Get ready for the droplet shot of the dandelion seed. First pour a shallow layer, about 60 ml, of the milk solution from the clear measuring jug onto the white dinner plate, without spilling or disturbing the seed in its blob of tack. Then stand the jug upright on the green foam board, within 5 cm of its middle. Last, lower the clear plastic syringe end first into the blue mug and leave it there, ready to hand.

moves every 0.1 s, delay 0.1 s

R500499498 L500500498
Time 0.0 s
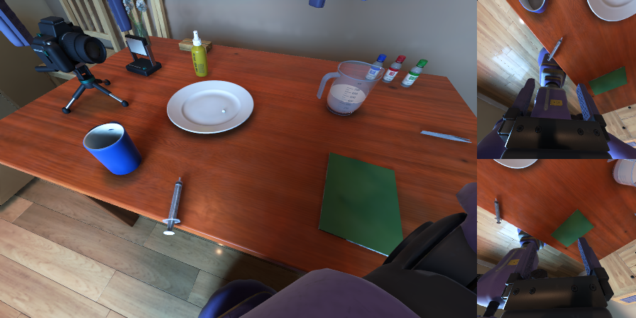C552 R532515325500600500589500546068e561491282 L464516297500600500589500546068e451487245

R500496498 L500497497e495505508
R500489497e497490501 L500489497e487508514
R499481497501500500500e497482500 L499482497501500500500e488505517
R499477497e495479501 L499478497e498495512
R500478498e494480502 L500478498e506487506
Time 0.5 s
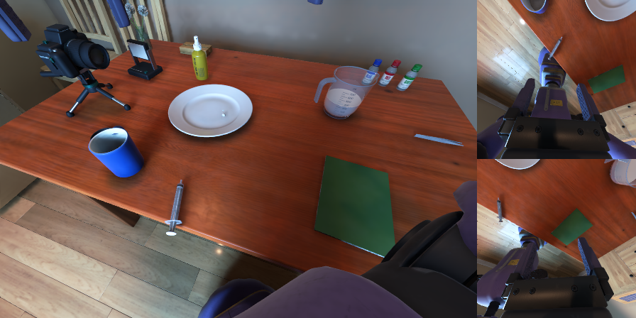C552 R531515326500600501589500546068e560492283 L463515298500600501589500546068e446494250

R500482499e495482503 L500482499e506484503
R499489499e496487503 L499490499e503489502
R499497499 Le502497503
R499500499500500500500
L500500498500500500500
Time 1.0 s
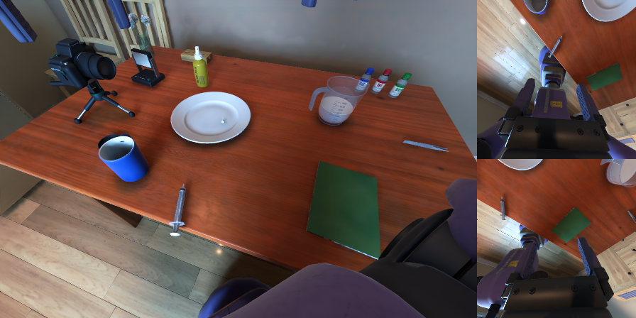C552 R530516328500600500589500546068e559491284 L462516300500600500589500546068e446495252

R500498497500500500500
hold
R501499498
R507498502502501502500
R520495507506502505500
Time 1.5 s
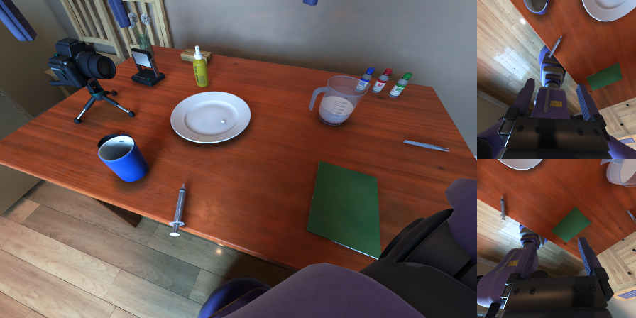C552 R531515328499600500589500545068e559491284 L463516300500600500589500546068e447495253

R536494513511504508500e522507493
R551495517514505511500e529511489
R563500518517505513500e535519488
R571510519518505513500e538529488
R572523520519504512500e536538491
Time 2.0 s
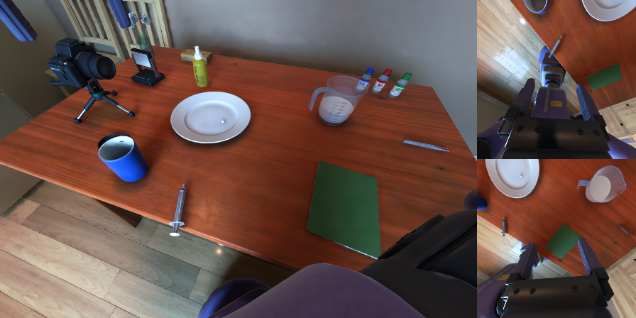C552 R557514338480595525591509539068e573497279 L463516300500600500589500546068e446495253

R565537522518502510500e530546495
R552549524517500508500e522550501
R533557527515497505500e512551507
R512559529514493502500e503550515
R492555531513491499500e494545518 Le503501503
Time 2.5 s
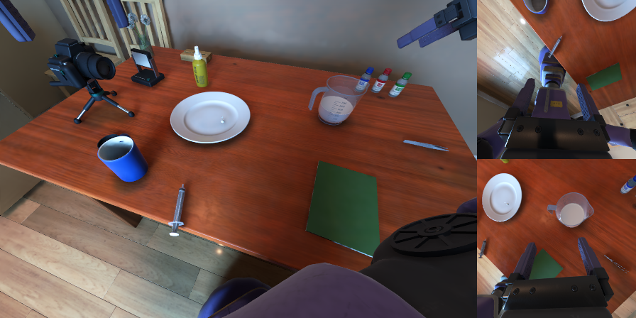C552 R585540353463577551588513545068e588523278 L462516300500600500589500546068e446495253

R478546530512490497500e489535519
R470533527511489496500
R470522521509490496500
R475513514507493497500
R485505507504496498500
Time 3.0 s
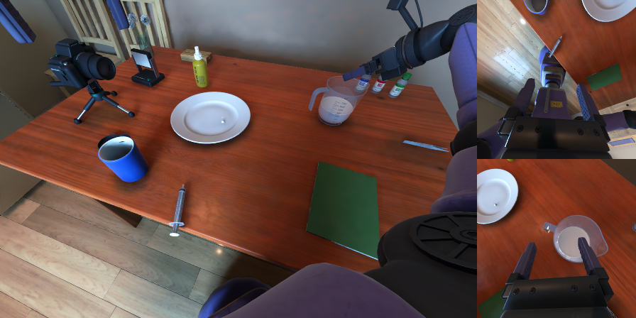C552 R573560368455568558578499562068e582541287 L462516300500600500589500546068e446495252

hold
R498499497501500500500
hold
hold
R499500497
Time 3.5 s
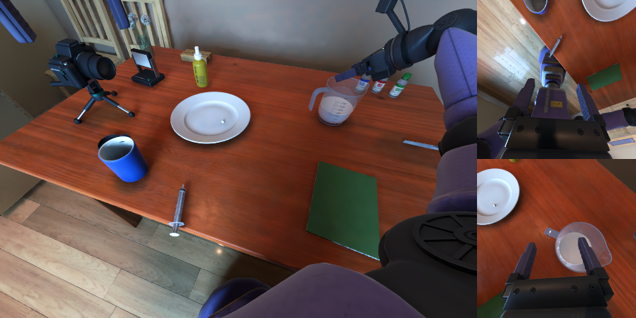C552 R570561370455567558577496564068e580543289 L462516300500600500589500546068e446495252

R499500497500500500463
R499504497
R498510498
R496518499
R495525499501500500500
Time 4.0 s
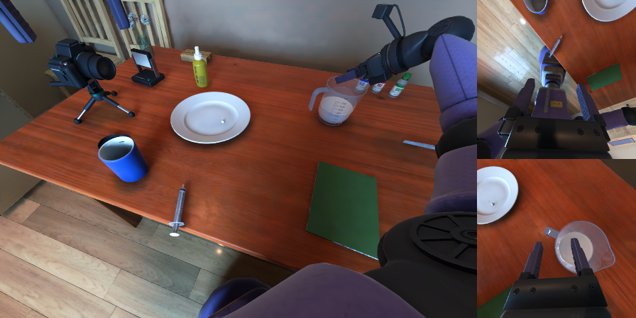C552 R570564370455567558577496564038e580544289 L462516300500600500589500546068e446495252

R496527499
R497526498
R498521497
R499515496
R499509496
